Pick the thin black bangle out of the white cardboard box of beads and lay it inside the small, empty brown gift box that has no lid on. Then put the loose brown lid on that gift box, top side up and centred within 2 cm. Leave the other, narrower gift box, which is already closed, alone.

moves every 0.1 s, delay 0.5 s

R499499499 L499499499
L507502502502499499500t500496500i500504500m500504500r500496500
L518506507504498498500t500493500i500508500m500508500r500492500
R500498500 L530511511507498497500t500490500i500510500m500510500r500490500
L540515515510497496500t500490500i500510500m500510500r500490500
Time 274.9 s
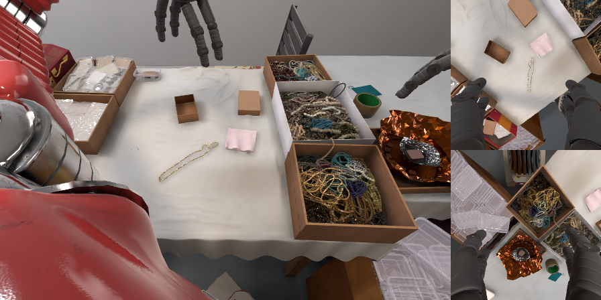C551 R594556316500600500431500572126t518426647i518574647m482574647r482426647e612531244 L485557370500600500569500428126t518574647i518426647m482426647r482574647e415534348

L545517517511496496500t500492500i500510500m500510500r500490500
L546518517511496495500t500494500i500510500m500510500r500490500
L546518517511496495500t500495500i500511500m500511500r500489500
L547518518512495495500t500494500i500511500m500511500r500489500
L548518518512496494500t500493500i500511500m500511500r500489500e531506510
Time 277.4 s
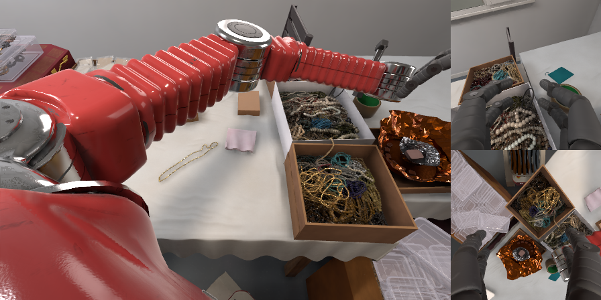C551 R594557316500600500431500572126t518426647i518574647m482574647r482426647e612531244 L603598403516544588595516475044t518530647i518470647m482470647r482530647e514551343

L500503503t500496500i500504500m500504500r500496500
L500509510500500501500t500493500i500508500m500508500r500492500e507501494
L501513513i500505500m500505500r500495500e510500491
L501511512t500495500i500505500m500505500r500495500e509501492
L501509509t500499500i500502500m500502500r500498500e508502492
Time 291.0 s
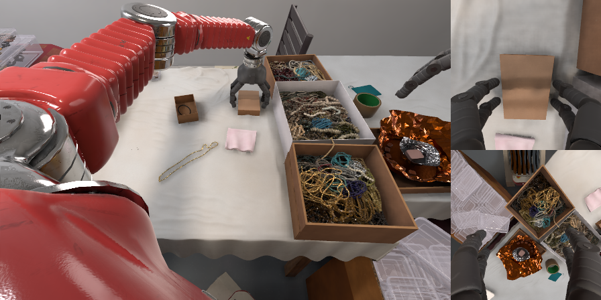C551 R594556316500600500431500572126t518426647i518574647m482574647r482426647e612531244 L526630415500600500600500494083t518548646i518449647m482449647r482551647e468549361

Lt500497500i500511499m500511499r500489499
Lt500492500i500515499m500515499r500484499
hold
hold
L499486499i500512499
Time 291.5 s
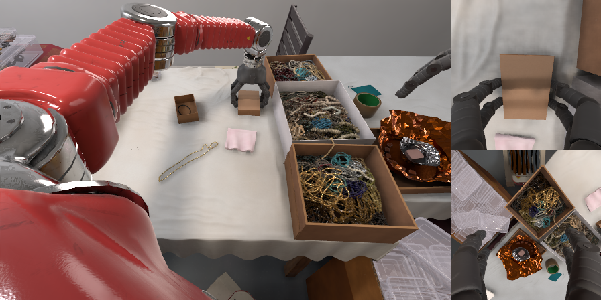C551 R594556316500600500431500572126t518426647i518574647m482574647r482426647e612531244 L526630415500600500600500494077t518548647i518455647m482455647r482546646e468549361

L499473499
L495464498
L488462497500499500500
L472472494501496499500e463483500
L457486491501494498500
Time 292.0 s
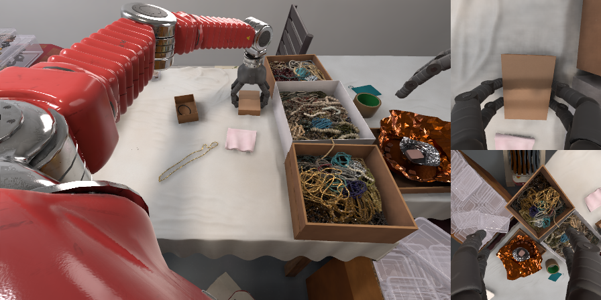C551 R594556316500600500431500572126t518426647i518574647m482574647r482426647e612531244 L526628415500600500600500494072t518546647i518458647m482457646r482545646e467548361

L449494490501492498500
L448497490501492498500
L449499489501492498500
L448499489501492498500
L450499489501493498500
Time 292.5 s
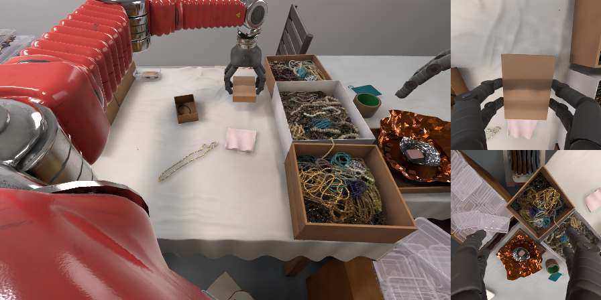C551 R594557316500600500431500572126t518426647i518574647m482574647r482426647e612531244 L515614412501600502600499499072t518546647i518458647m482457646r482545646e451540361

L450499489501493498500
L453500490501493498500
L458501492500494498500
L472507494500496499500
L488512497500498500500
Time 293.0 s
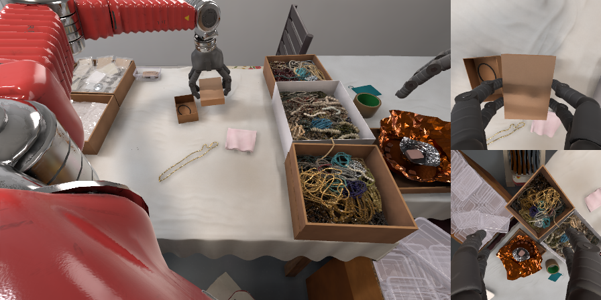C551 R594556316500600500431500572126t518426647i518574647m482574647r482426647e612531244 L488614407505600506599494514072t518546647i518458647m482457646r482545646e422540352

L496510499
hold
hold
hold
L500503500
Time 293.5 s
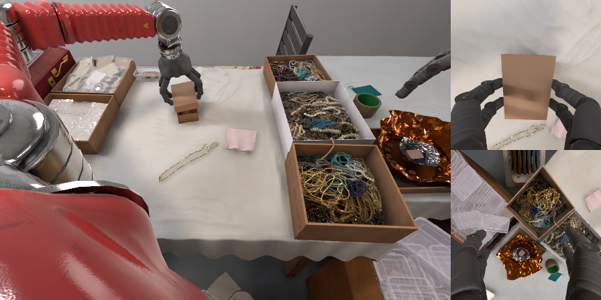C551 R594556316500600500431500572126t518426647i518574647m482574647r482426647e612531244 L470617404507599507597492523072t518546647i518458647m482457646r482545646e408540344

L500507500
L500506501
L501503502
L502501503
L502500503499499501500
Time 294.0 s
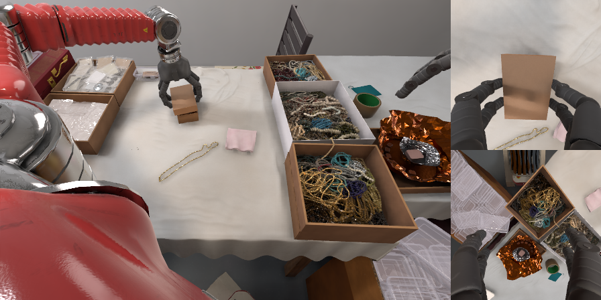C551 R594556316500600500431500572126t518426647i518574647m482574647r482426647e612531244 L470619404507600507597492523072t518546647i518458647m482457646r482545646e409540344

L501500502498499502500
L501500501497500503500
L500500500496500504500
L501501500496500503500
L500505501498500502500
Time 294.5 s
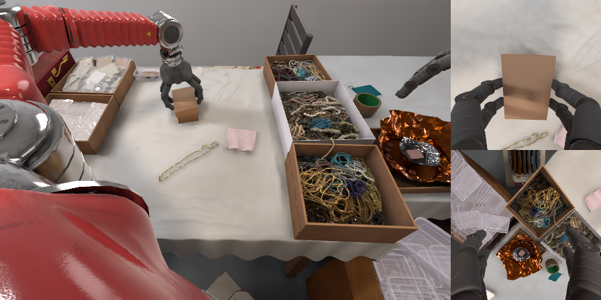C551 R594556316500600500431500572126t518426647i518574647m482574647r482426647e612531244 L471621405506600506597493524072t518546647i518458647m482457646r482545646e411541345

L500508500499500502500
L499510499
L499510499
L500505500
hold
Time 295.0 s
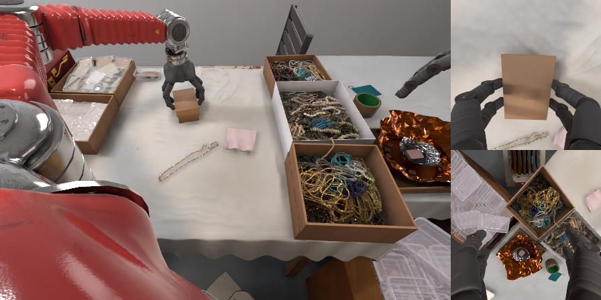C551 R594556316500600500431500572126t518426647i518574647m482574647r482426647e612531244 L471623406501600500597499524072t518546647i518458647m482457646r482545646e416542349

hold
Lt500495499i500509499m500510499r500488499
Lt500498500i500503500m500503500r500496500
Lt500501500i500499500m500499500r500501500
hold
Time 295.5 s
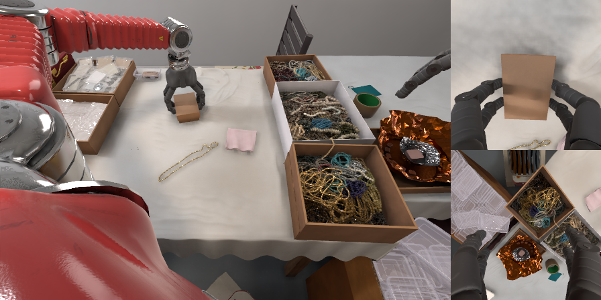C551 R594556316500600500431500572126t518426647i518574647m482574647r482426647e612531244 L471627406500600500597500524072t518546647i518458647m482457646r482545646e417542350

Lt500501500i500499500m500499500r500501500
Lt500501500r500501500
Lt500503500i500497500m500497500r500503500
Lt500506500i500492500m500492500r500506500
Lt500509500i500489500m500489500r500509500
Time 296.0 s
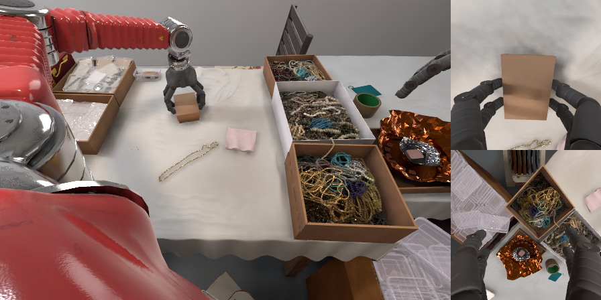C551 R594556316500600500431500572126t518426647i518574647m482574647r482426647e612531244 L471627406500600500597500524075t518547647i518456647m482456646r482547646e417542349

Lt500508500i500489500m500490500r500508500
Lt500504500
hold
hold
hold
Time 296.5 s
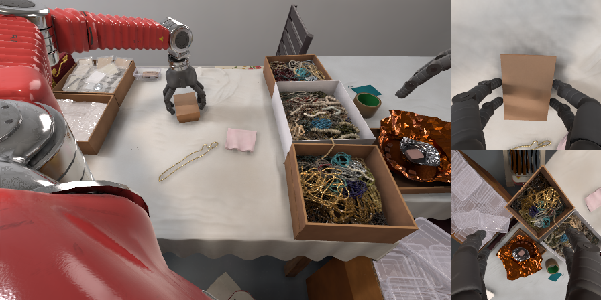C551 R594556316500600500431500572126t518426647i518574647m482574647r482426647e612531244 L471627406499600500597501524089t518554647i518449647m482448647r482553646e417542349

hold
hold
L499499499
hold
L499497499
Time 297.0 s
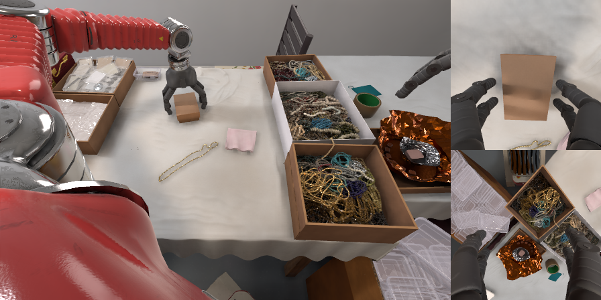C551 R594556316500600500431500572126t518426647i518574647m482574647r482426647e612531244 L471627406499600500597501524099t518558647i518442647m482443647r482557646e417542349

L500487499
L500476500
L500466500
L499460500
L499459499
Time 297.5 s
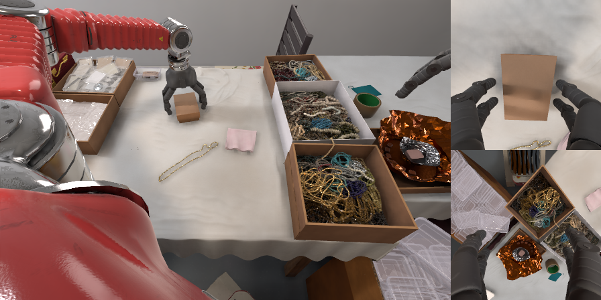C551 R594556316500600500431500572126t518426647i518574647m482574647r482426647e612531244 L471627406499600500597501524099t518558647i518442647m482443647r482557646e417542349

L500461499
L500468500
L499478500
L499489499
hold
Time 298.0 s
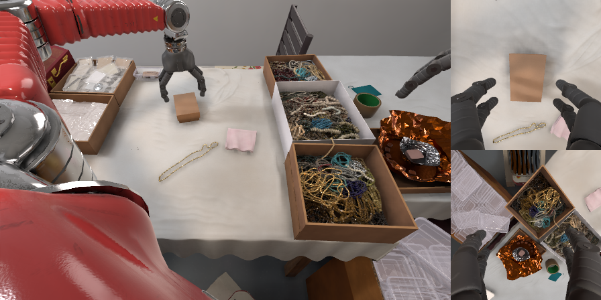C551 R594556316500600500431500572126t518426647i518574647m482574647r482426647e612531244 L471610406500600500597500524100t518558647i518442647m482443647r482557646e414540348

L500498500
hold
hold
hold
hold
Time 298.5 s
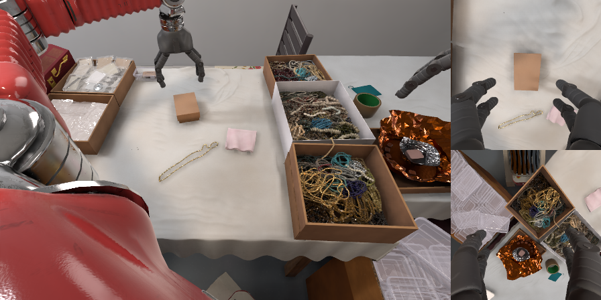C551 R594556316500600500431500572126t518426647i518574647m482574647r482426647e612531244 L471600406499600500597500524100t518558647i518442647m482443647r482557646e413538347

hold
hold
hold
hold
hold
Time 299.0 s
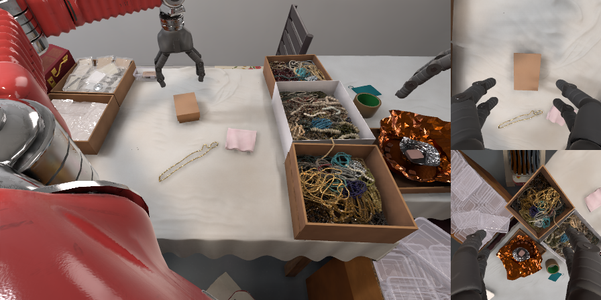C551 R594556316500600500431500572126t518426647i518574647m482574647r482426647e612531244 L471600406499600500597501524100t518558647i518442647m482443647r482557646e414538347

hold
hold
hold
hold
hold
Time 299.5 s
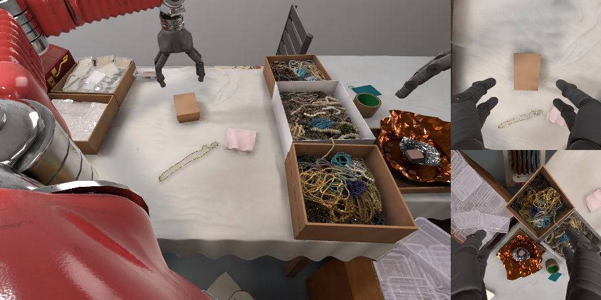C551 R594556316500600500431500572126t518426647i518574647m482574647r482426647e612531244 L471600406499600500597501524100t518558647i518442647m482443647r482557646e414538347

hold
hold
hold
